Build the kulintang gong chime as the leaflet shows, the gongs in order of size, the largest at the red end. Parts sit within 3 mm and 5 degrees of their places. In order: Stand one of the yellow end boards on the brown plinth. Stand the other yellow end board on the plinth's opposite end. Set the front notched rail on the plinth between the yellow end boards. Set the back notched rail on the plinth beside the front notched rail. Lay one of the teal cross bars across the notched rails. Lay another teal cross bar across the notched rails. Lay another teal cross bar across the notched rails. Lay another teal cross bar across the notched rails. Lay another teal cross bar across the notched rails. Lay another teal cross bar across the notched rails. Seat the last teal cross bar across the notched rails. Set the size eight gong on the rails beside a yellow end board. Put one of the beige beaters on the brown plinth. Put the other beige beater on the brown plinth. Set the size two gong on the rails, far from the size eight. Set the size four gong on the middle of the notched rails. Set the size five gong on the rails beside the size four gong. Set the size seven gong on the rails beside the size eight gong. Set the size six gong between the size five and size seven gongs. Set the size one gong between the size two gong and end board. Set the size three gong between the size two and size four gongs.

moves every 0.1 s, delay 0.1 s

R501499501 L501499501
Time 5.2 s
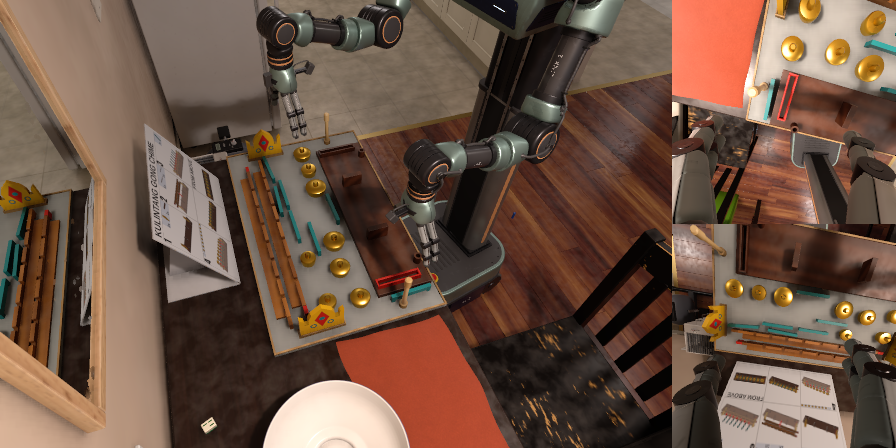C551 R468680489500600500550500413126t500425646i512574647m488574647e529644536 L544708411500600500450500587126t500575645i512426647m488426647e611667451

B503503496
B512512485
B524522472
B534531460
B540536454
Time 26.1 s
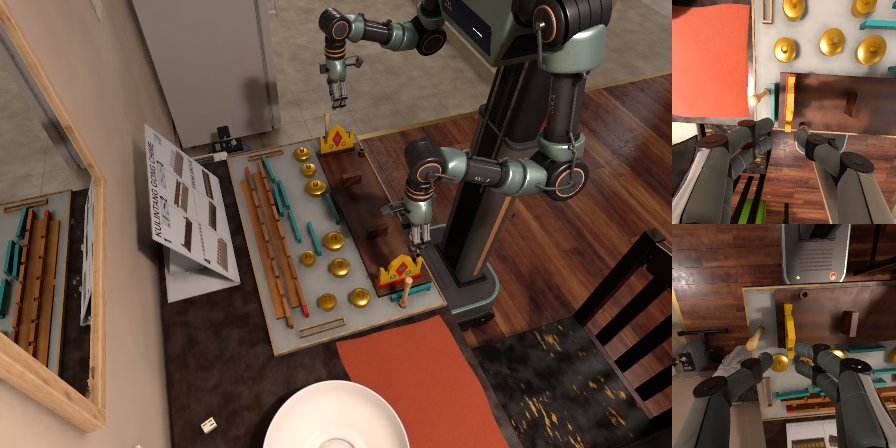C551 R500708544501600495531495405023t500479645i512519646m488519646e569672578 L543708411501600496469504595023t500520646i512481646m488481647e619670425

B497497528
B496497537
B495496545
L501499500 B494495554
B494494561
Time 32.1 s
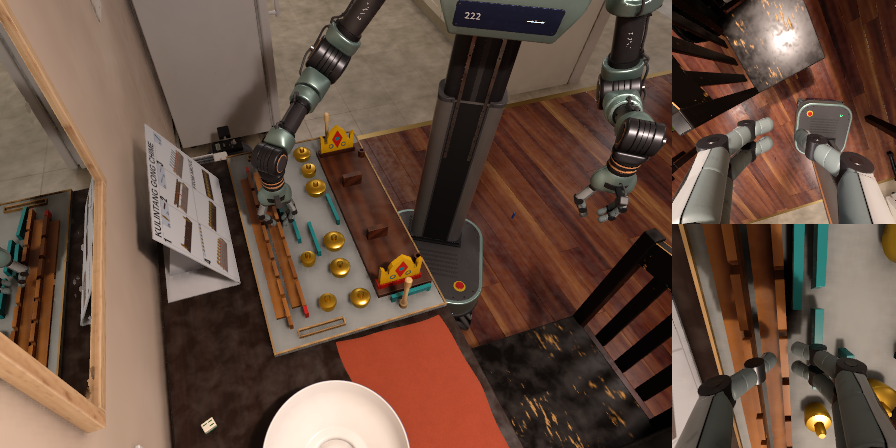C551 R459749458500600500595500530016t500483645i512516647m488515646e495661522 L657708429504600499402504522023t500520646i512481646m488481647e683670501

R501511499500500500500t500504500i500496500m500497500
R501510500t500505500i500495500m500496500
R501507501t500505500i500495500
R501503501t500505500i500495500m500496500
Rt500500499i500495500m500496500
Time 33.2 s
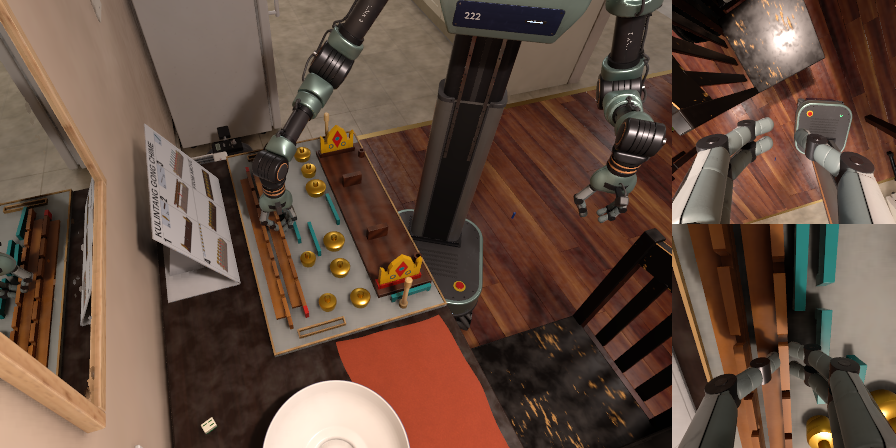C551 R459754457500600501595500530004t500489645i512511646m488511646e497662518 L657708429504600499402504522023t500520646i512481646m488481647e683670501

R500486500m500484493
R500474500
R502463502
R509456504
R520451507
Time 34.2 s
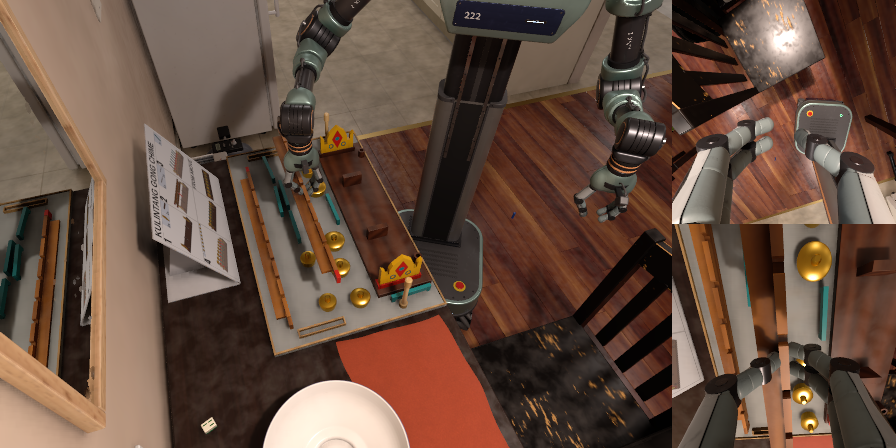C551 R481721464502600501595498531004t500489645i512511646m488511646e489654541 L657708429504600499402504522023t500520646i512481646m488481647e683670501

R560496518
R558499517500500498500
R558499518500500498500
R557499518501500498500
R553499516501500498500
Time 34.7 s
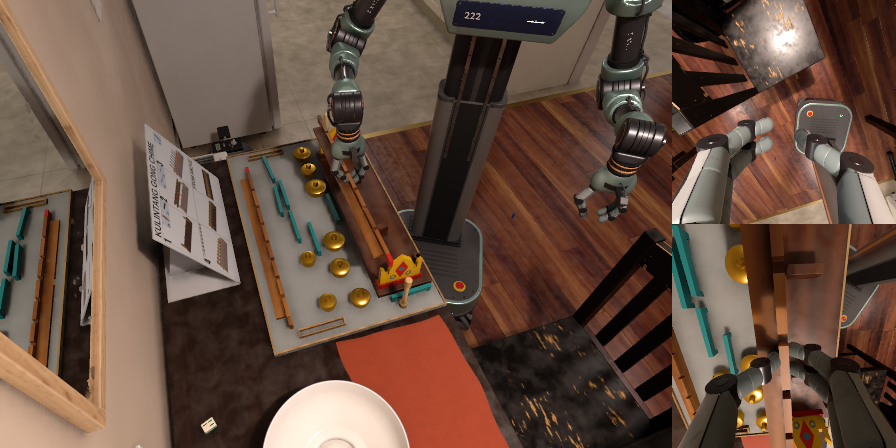C551 R512719473505600501595495530004t500489645i512511646m488511646e508663551 L657708429504600499402504522023t500520646i512481646m488481647e683670501

R544499513
R531500510
R519502506
R508505503
R502505502500500499500
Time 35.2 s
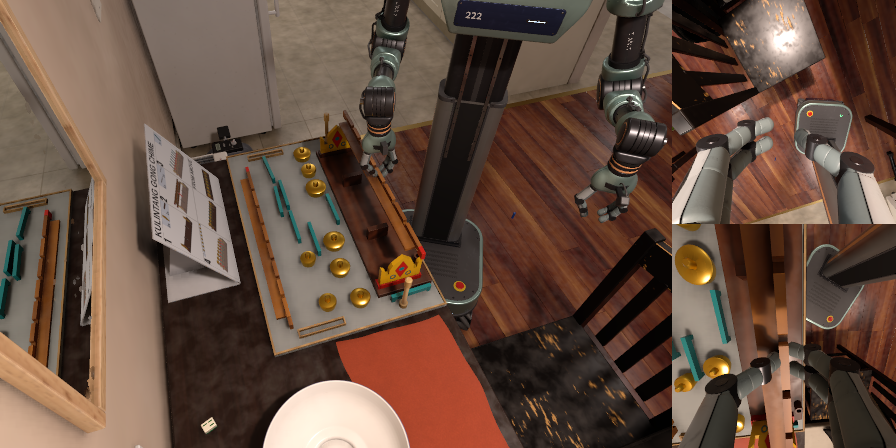C551 R530720478506600502595494530004t500489645i512511646m488511646e538668555 L657708429504600499402504522023t500520646i512481646m488481647e683670501

R500504501
hold
hold
hold
R500500501500501502500
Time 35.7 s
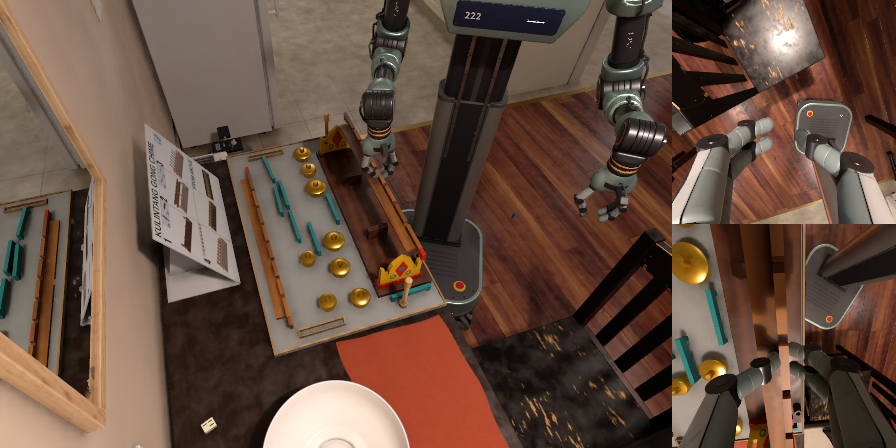C551 R530722478507600502595493530004t500489645i512511646m488511646e539668555 L657708429504600499402504522023t500520646i512481646m488481647e683670501

R500502501499501503500t500520490i500482491m500484492
R500505501499501503500
R500509501
R501515501
R500520501
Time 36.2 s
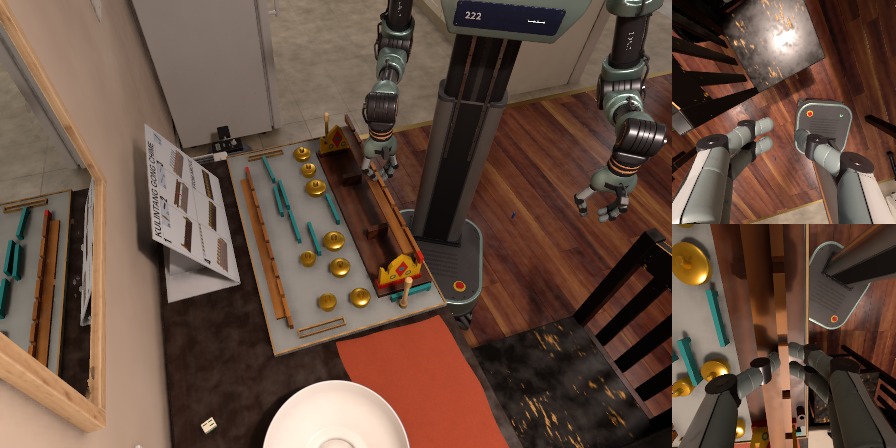C551 R530725478504600501596496529004t500489645i512510646m488510646e543668556 L657708429504600499402504522023t500520646i512481646m488481647e683670501

R500522501
R499520501
R500514501
R500509500
R500504501
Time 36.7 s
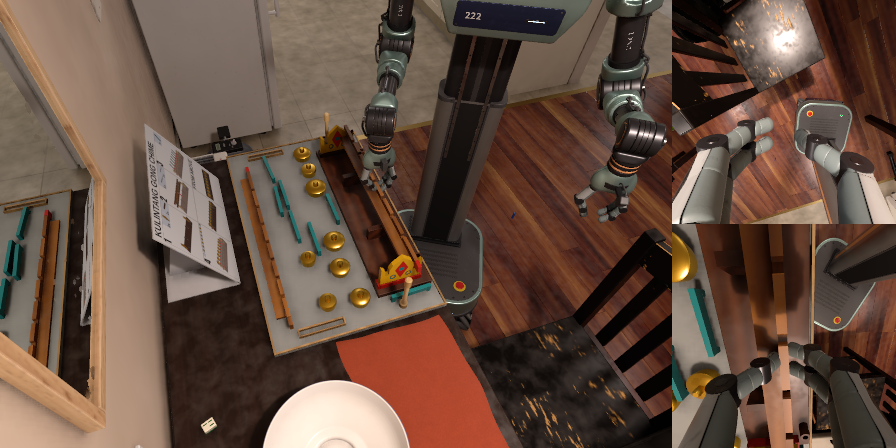C551 R530735479504600501596496529004t500489645i512510646m488511646e544668555 L657708429504600499402504522023t500520646i512481646m488481647e683670501

R500501501
hold
hold
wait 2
R500499500499500501500
R500500500499500502500
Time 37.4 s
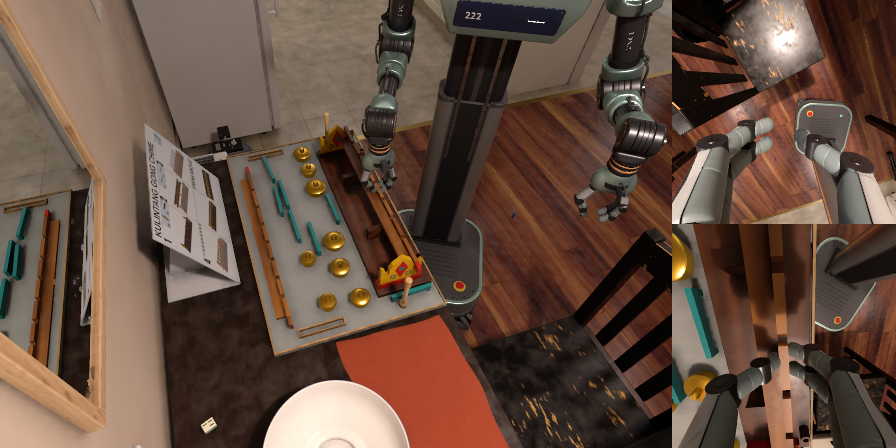C551 R530736479503600501596496529004t500489645i512510646m488510646e544668555 L657708429504600499402504522023t500520646i512481646m488481647e683670501

R500502501
R500504501
R500505501
R500505500
R500504500
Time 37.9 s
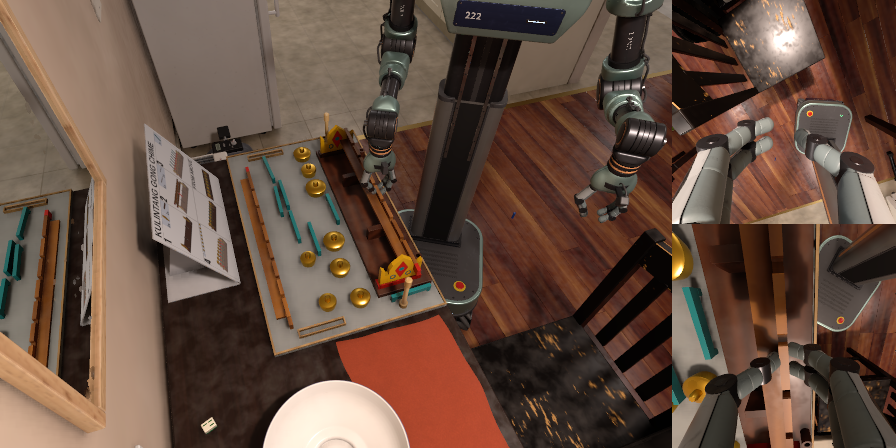C551 R530738478502600501596498529004t500489645i512510646m488510646e545668555 L657708429504600499402504522023t500520646i512481646m488481647e683670501

R500503501
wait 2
Rt500515493i500487494m500488495
R500499501t500505498i500495498m500496498
Rt500499500i500501500m500501500
Rt500498500i500502500m500502500
Rt500497500i500503500m500503500
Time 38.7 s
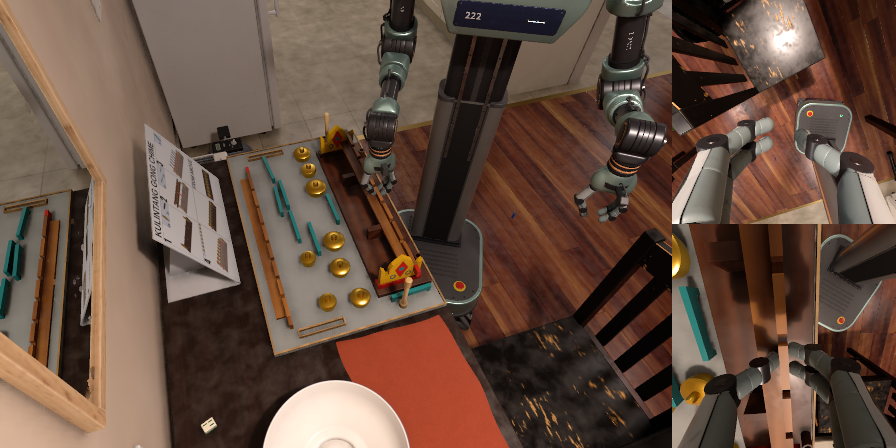C551 R530739478502600500596498529007t500488645i512512647m488512646e546668555 L657708429504600499402504522023t500520646i512481646m488481647e683670501

R500499501t500496500i500504500m500504500
R500495501t500493500i500506500m500506500
R500491500t500495500m500504500
R500487500
R497485500
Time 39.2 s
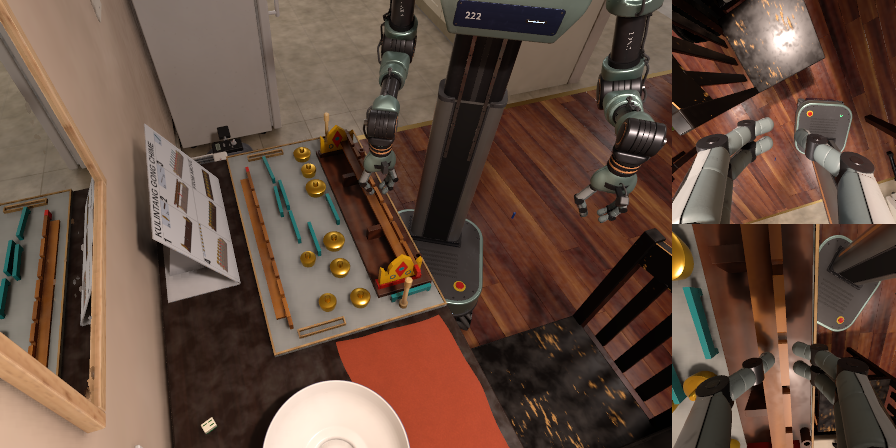C551 R530737478502600500596498529020t500481645i512518646m488518646e546668555 L657708429504600499402504522023t500520646i512481646m488481647e683670501

R488490497
R476495492m500501500
R461499487
R448500483
R442500480
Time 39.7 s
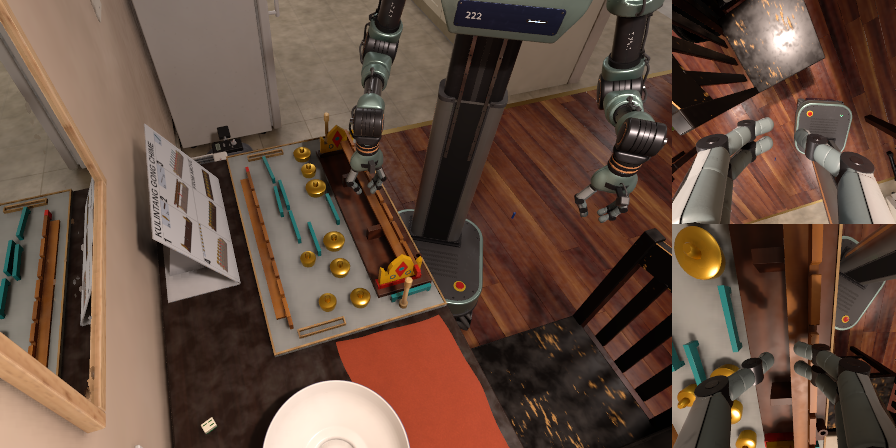C551 R518734474502600500596498529021t500480645i512519647m488518646e532669553 L657708429503600499402504522023t500520646i512481646m488481647e683670501

R442499479500499501500
R441499479
R441499480
R441499480
R440500479
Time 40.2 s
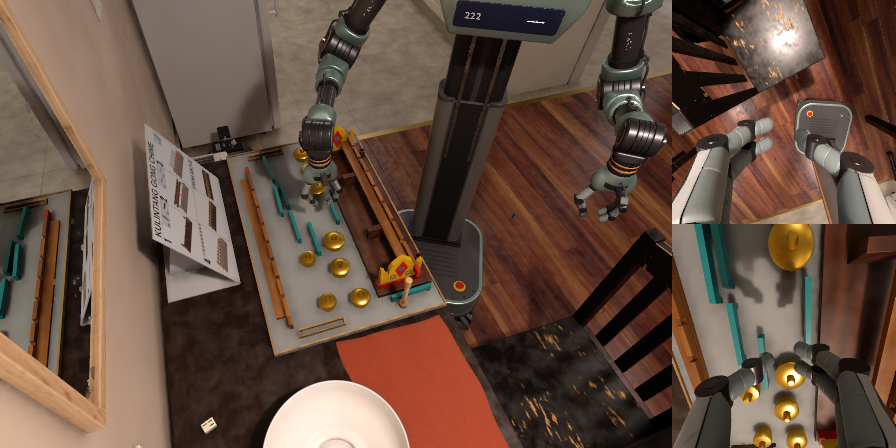C551 R487734463501600501595499530021t500480645i512519647m488519646e503663541 L657708429504600499402504522023t500520646i512481646m488481647e683670501

R441507480499500501500
R442515480
R450522483
R459526485
R471523490
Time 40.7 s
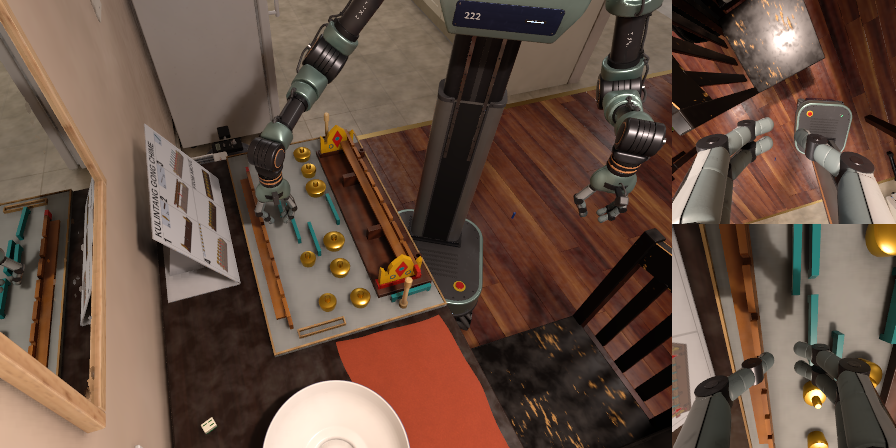C551 R457741452501600500595499530021t500480645i512519647m488519646e494659521 L657708429504600499402504522023t500520646i512481646m488481647e683670501

R481516493
R490508497
R497503499
R500500501
hold
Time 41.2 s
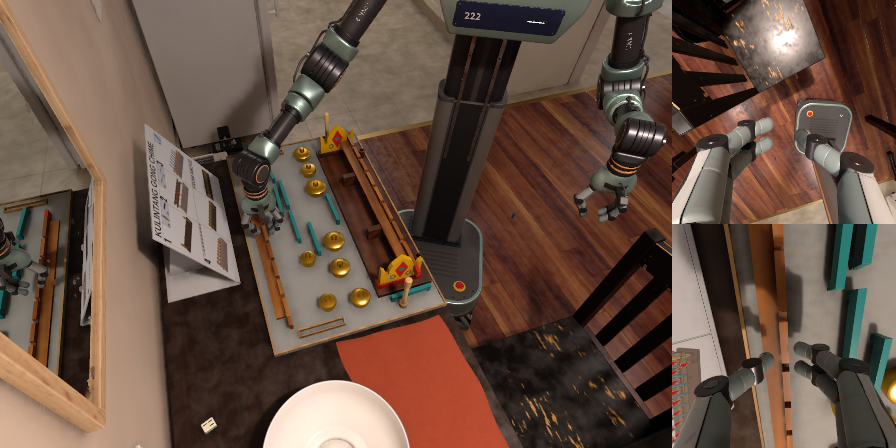C551 R449748449501600500595499530021t500480645i512519647m488519646e493657507 L657708429504600499402504522023t500520646i512481646m488481647e683670502

hold
R501501501500500501500
R502505501
R502508501
R501510500t500501500i500499500
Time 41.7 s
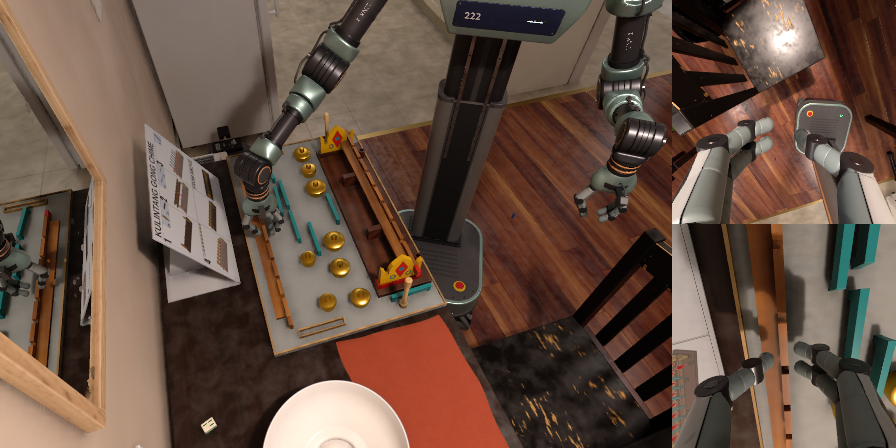C551 R450749450500600500595500530021t500480645i512519647m488519646e494657507 L657708429504600499402504522023t500520646i512481646m488481647e683670502

R501510500t500505500i500495500m500496500
R501508500
R501504500t500505500i500495500
Rt500505500i500495500m500496500
Rt500505500i500495500m500496500
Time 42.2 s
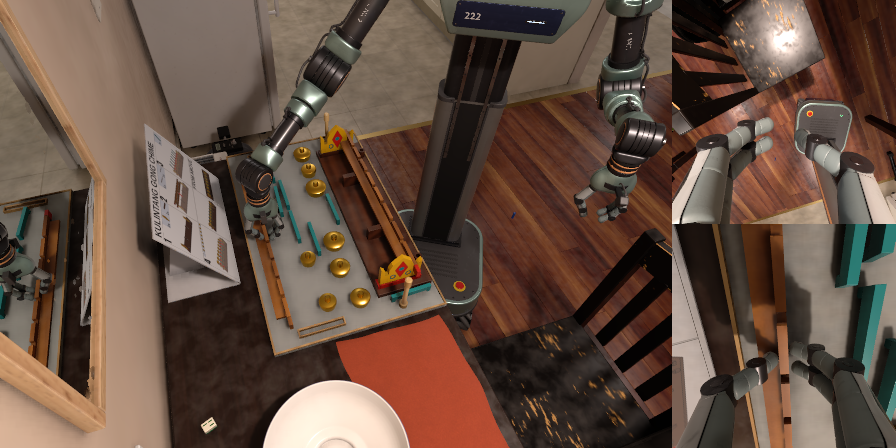C551 R450754449500600500595500530012t500486645i512514647m488515646e495657502 L657708429504600499402504522023t500520646i512481646m488481647e683670502

Rt500505500i500495500
Rt500499500i500499500m500496501
Rm500496500
Rt500504499i500497499m500499500
R500496501t500514495i500490497m500494497
R500489501t500521490i500485493m500488494
R502477502500504500500t500524487i500481491m500484492
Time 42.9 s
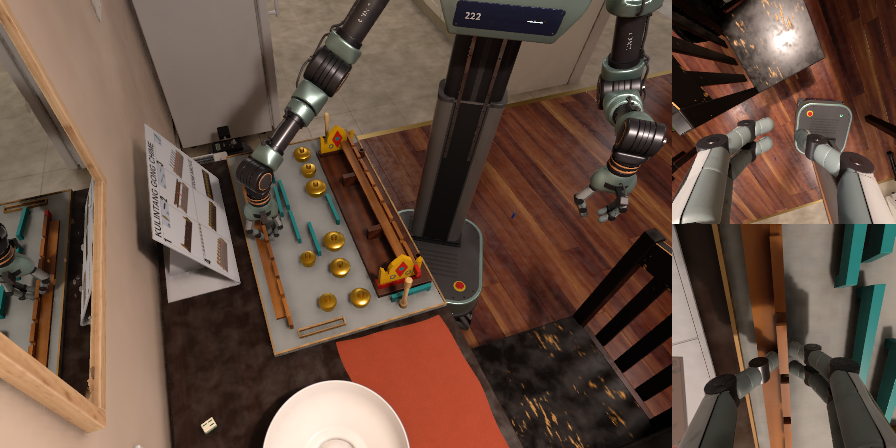C551 R450753449500600500595500530007t500487646i512511647m488511647e495657503 L657708429504600499402504522023t500520646i512481646m488481647e683670502

R507464503500509500500t500522488
R512454506500517500500m500483492
R517449507500523499500i500481491
R520446508500528499500
R521447508500529499500
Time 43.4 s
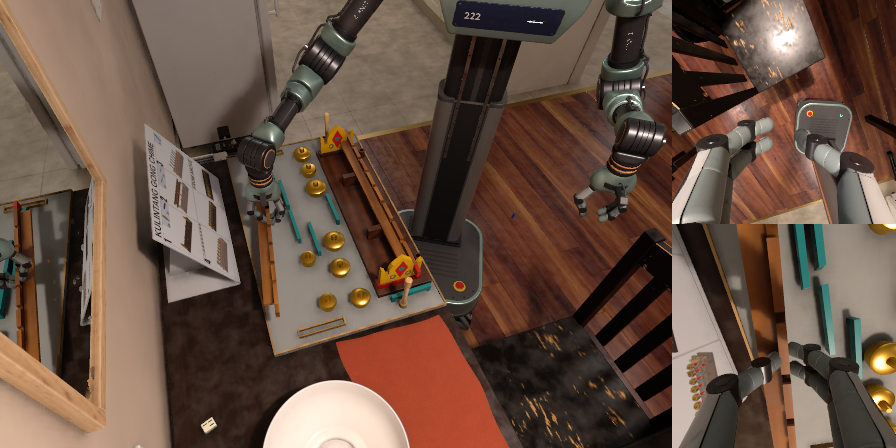C551 R453737451499600500599501513004t500490645i512510647m488511646e491657519 L657708429504600499402504522023t500520646i512481646m488481647e683670502

R521447508500531499500
R521449508500530498500
R521458508500530498500
R521471509500530499500
R521485509499530499500
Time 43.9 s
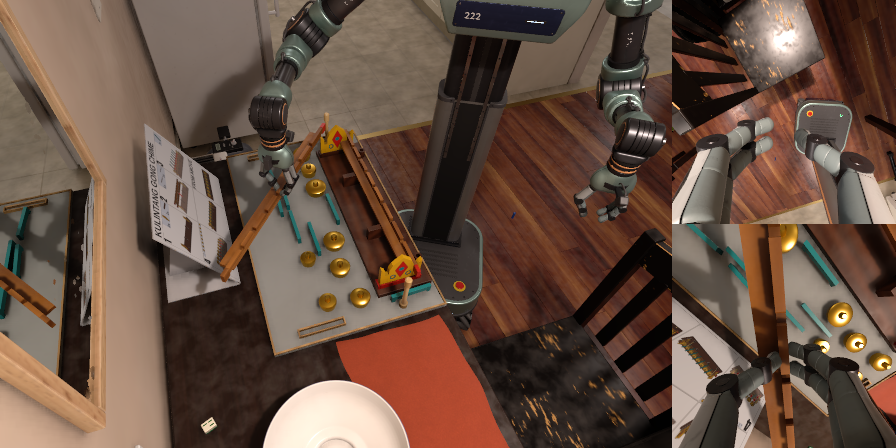C551 R465709455501600500590499456004t500490645i512510647m488511646e481647533 L657708429504600499402504522023t500520646i512481646m488481647e683670501

R521494508499530499500
R521498508499530499500
R522499508499530499500
R521498509499530499500
R520498509500530499500
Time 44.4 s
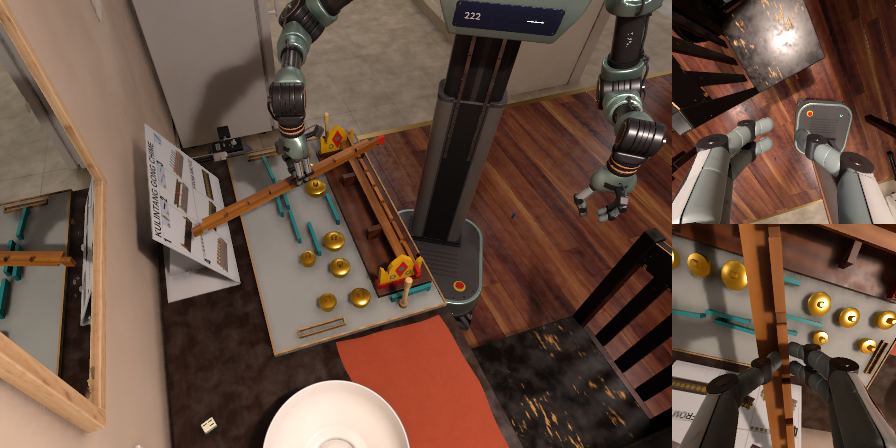C551 R476706459501600498554498416004t500490645i512511647m488511646e479643540 L657708429504600499402504522023t500520646i512481646m488481647e683670501

R521498509500530499500
R521499508499530499500
R521499508499529500500
R521499508499529500500
R522499509499530500500
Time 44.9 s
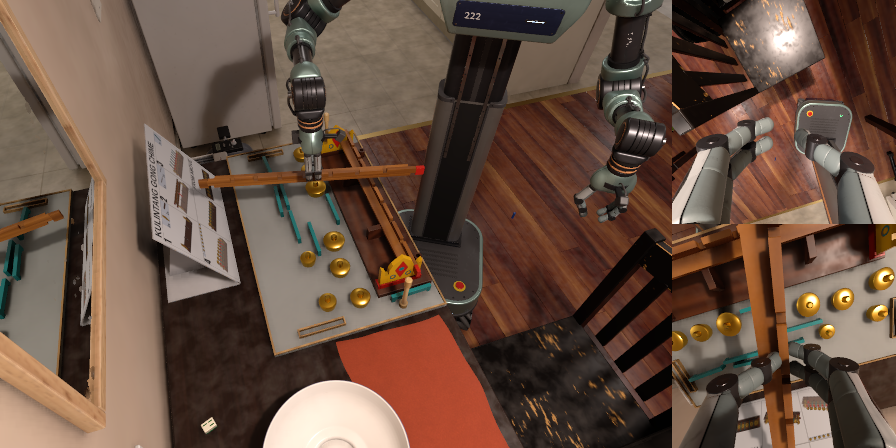C551 R486706463500600496503496400004t500490645i512510647m488511646e480644545 L657708429504600499402504522023t500520646i512481646m488481647e683670501

R521499509500530500500
R521499509500530500500
R521498508499530500500
R521498508499530500500
R521499509500529500500
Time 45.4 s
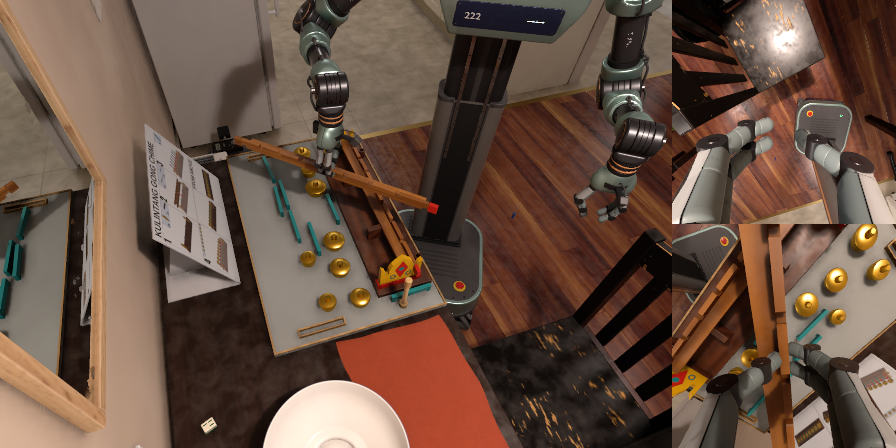C551 R497706467498600495450495413004t500490645i512510647m488511646e488650549 L657708429504600499402504522023t500520646i512481646m488481647e683670501

R521499509500529501500
R522500509500530501500
R520507508500528501500
R518518507500525501500
R514527506500519500500
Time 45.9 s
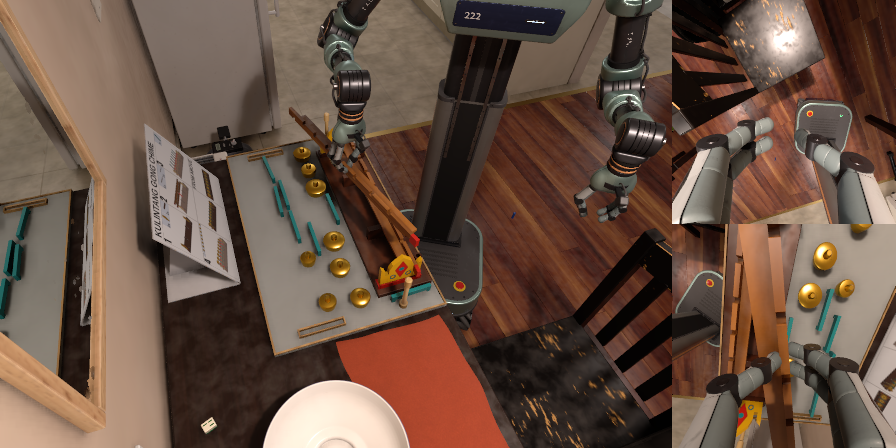C551 R508707471494600497413494451004t500490645i512510647m488511646e505661551 L657708429504600499402504522023t500520646i512481646m488481647e683670501

R509532504500512500500
R504527503500506501500
R502518502t500521489m500482491
R501509501
hold
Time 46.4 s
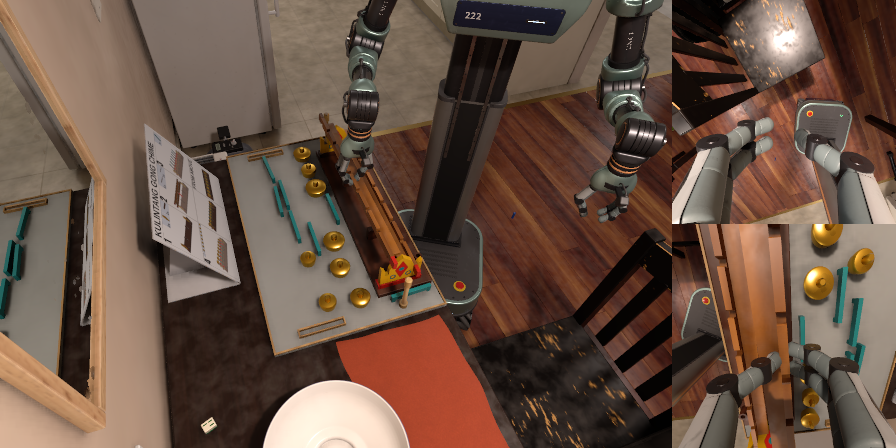C551 R512721473493600499405493470004t500490645i512510647m488511646e522667553 L657708429504600499402504522023t500520646i512481646m488481647e683670501

R500500501499500500500
hold
hold
hold
R500498500500500498500
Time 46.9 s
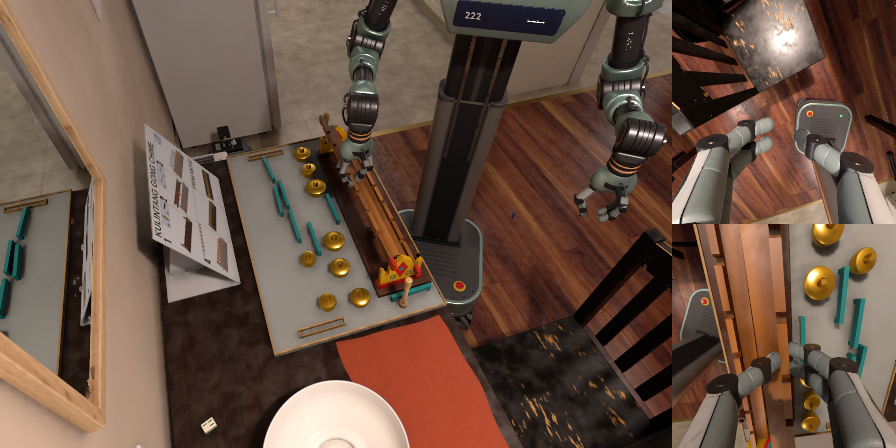C551 R512722473493600498405493470004t500490645i512510647m488511646e522667553 L657708429504600499402504522023t500520646i512481646m488481647e683670501

R500498500500501497500
R499500501499501496500
R499502501499501496500
R500505501499501497500
R500508501
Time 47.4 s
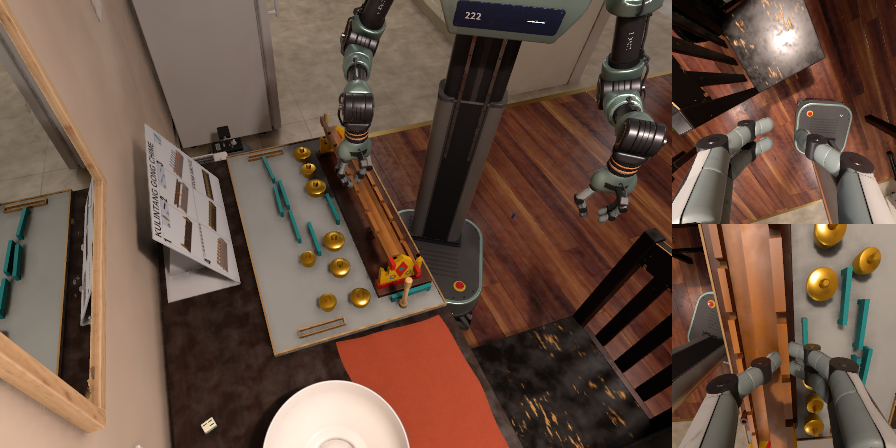C551 R512722473498600497404497471004t500490645i512510647m488511646e517665554 L657708429504600499402504522023t500520646i512481646m488481647e683670501

R501514501
R501519501
R500521501
R500519501
R500514501
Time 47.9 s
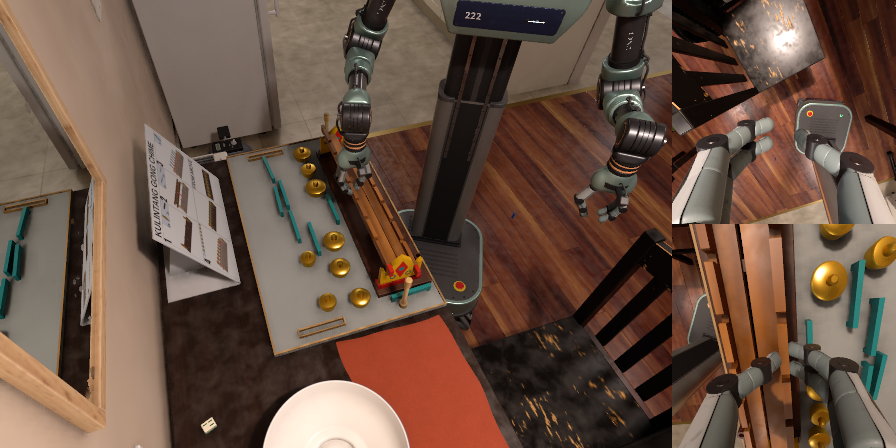C551 R512731473499600497404498472004t500490645i512510647m488511646e520666554 L657708429504600499402504522023t500520646i512481646m488481647e683670501

R500509501
R501504500
hold
R500499501
hold
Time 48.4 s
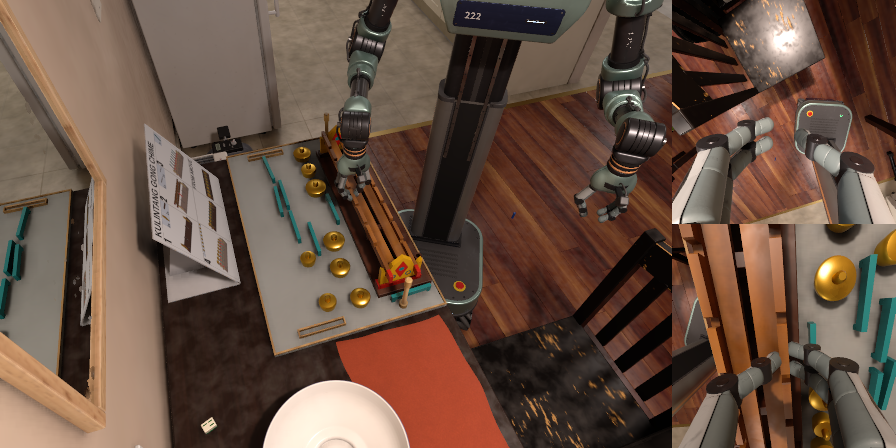C551 R512736473499600497404498472004t500490645i512510647m488511646e523667553 L657708429504600499402504522023t500520646i512481646m488481647e683670501

hold
R500499502
R500500502
R500502502
R500504501
R501505501
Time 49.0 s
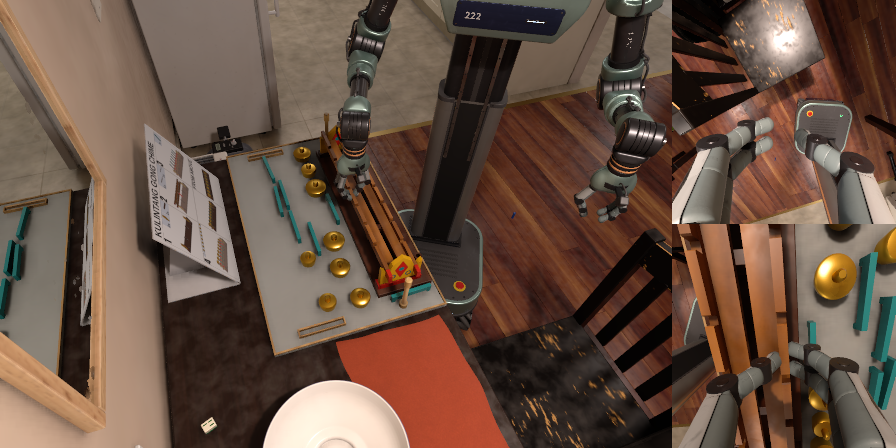C551 R512736473499600497404498472004t500490645i512510647m488511646e522667553 L657708429504600499402504522023t500520646i512481646m488481647e683670501

R500505500
R500504501
R500503501
hold
hold
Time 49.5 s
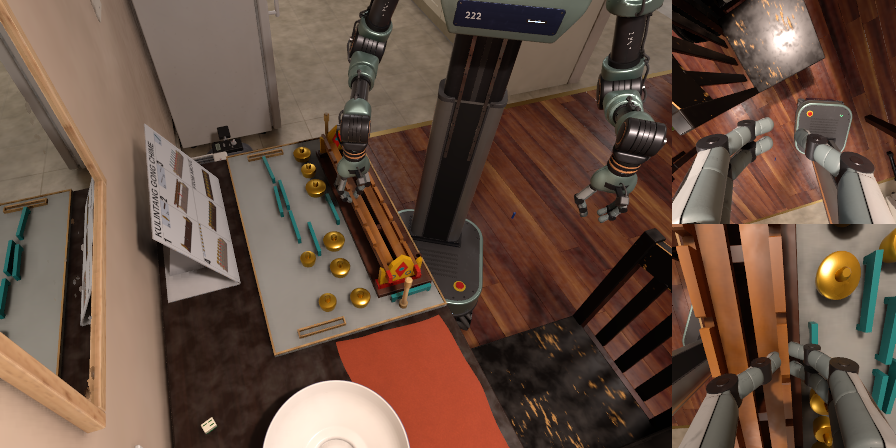C551 R512738473499600496404498472004t500490645i512510647m488511646e523667553 L657708429504600499402504522023t500520646i512481646m488481647e683670501

hold
R500501501
R500499501
R500497501
R500495501
R500494501
R500495501
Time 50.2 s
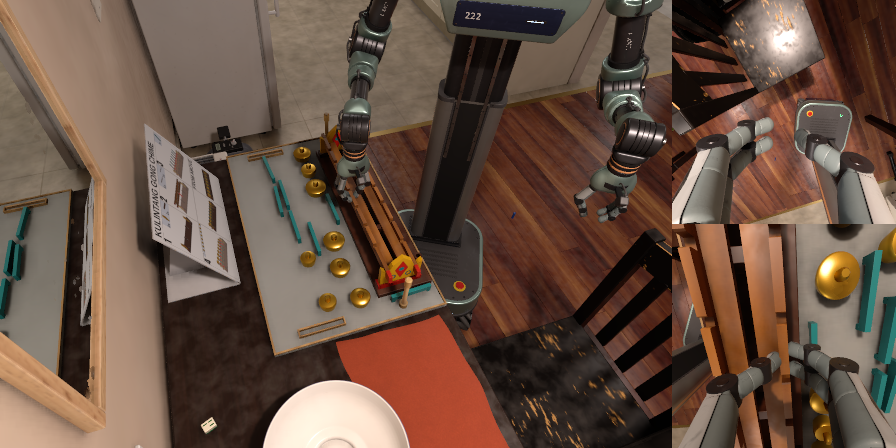C551 R512738473499600497404498472004t500490645i512510647m488511646e523667553 L657708429504600499402504522023t500520646i512481646m488481647e683670501

hold
hold
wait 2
R501500500
R501501500
R501502500
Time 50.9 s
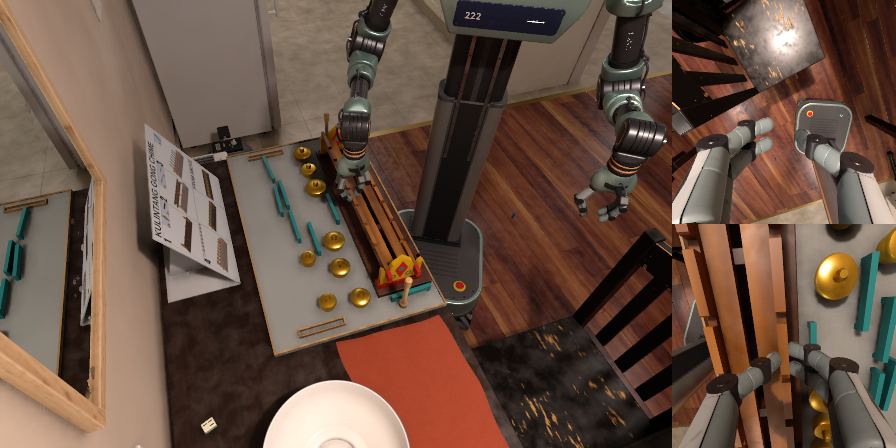C551 R512737473499600497404498472004t500490645i512510647m488511646e523667553 L657708429504600499402504522023t500520646i512481646m488481647e683670501

R500503501
R500504501
R500504501
R501502501
R501500501
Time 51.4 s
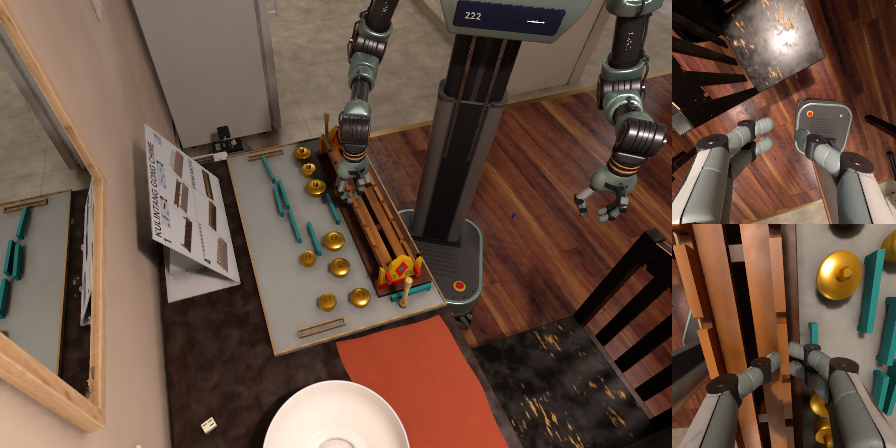C551 R512739473499600497404498472004t500490645i512510647m488511646e524668552 L657708429504600499402504522023t500520646i512481646m488481647e683670501

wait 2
Rt500511496i500490496m500491496
R500499501t500499500i500499500m500499500
Rt500498500i500501500m500501500
Rt500498500i500503500m500503500
Rt500497499i500504499m500504499
R500499501t500493500i500507500m500507500
R500495501i500506500
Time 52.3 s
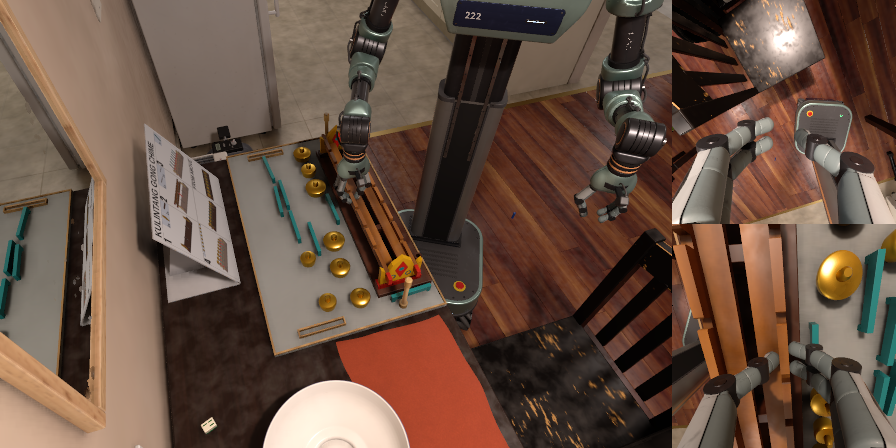C551 R512739473499600497404498472010t500486646i512513647m488514646e524668552 L657708429504600499402504522023t500520646i512481646m488481647e683670501

R500491501i500504500m500503501
R500487501
R499486500t500502500i500498500m500497501
R495490496t500505498i500496499m500498499
R489496490501500499500t500502500i500498500m500498500
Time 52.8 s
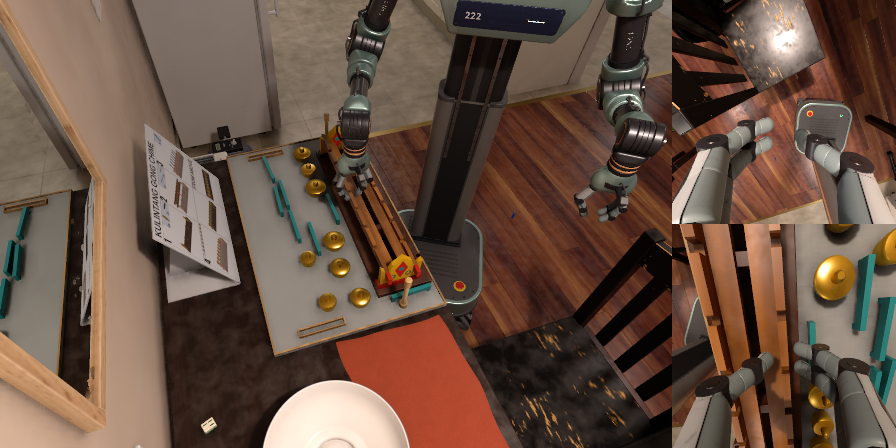C551 R512734473499600497404498471021t500480646i512518647m488518647e522667553 L657708429504600499402504522023t500520646i512481646m488481647e683670501

R477499480t500501500i500499500
R466501470501499500500
R459509464501499500500
R458518462502499500500
R463524467
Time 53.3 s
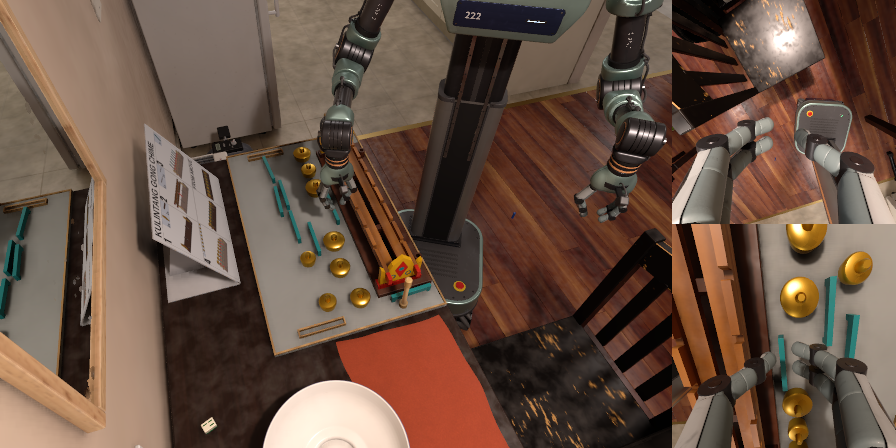C551 R498735461500600499404500471017t500483646i512516647m488516647e512668539 L657708429504600499402504522023t500520646i512481646m488481647e683670501

R470526473
R482520485500500500500
R491512492
R497505498
hold
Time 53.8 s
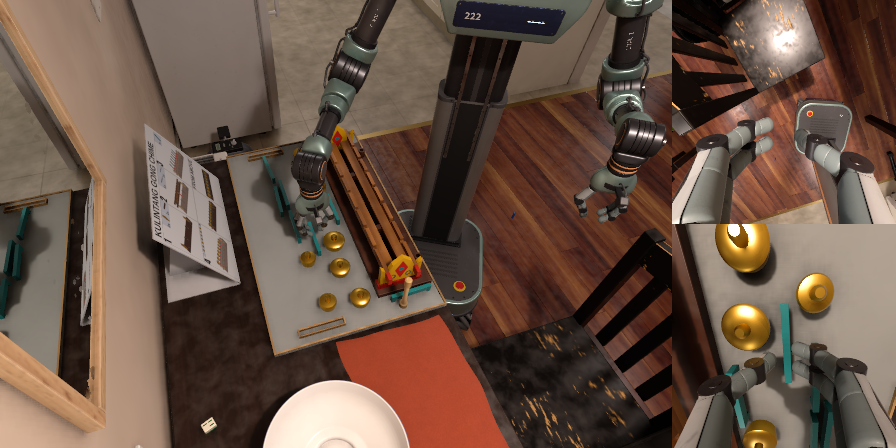C551 R484747448501600501405501470017t500483646i512516647m488516647e509668521 L657708429504600499402504522023t500520646i512481646m488481647e683670502

R500500501
hold
hold
hold
hold
R501503501
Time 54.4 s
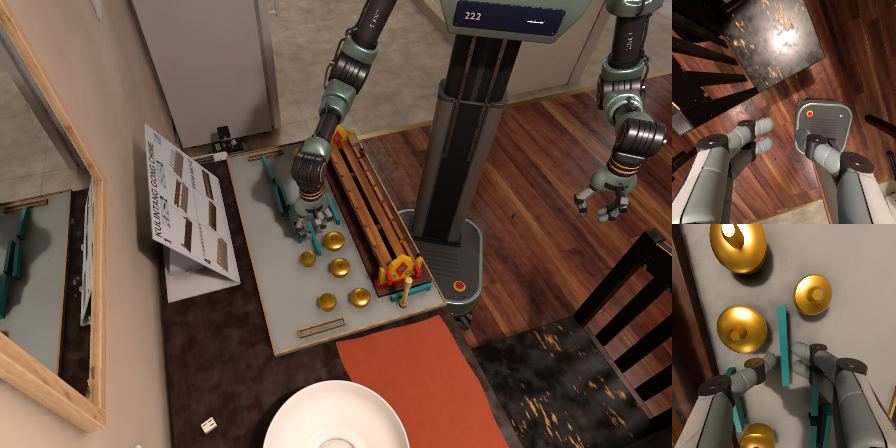C551 R484747448501600500405501470017t500483646i512516647m488516647e509668521 L657708429504600499402504522023t500520646i512481646m488481647e683670501

R501507501500499501500
R501509501
R500510500t500504500i500496500m500495500
R500510501t500505500i500495500
R500507500t500505500i500495500m500494500
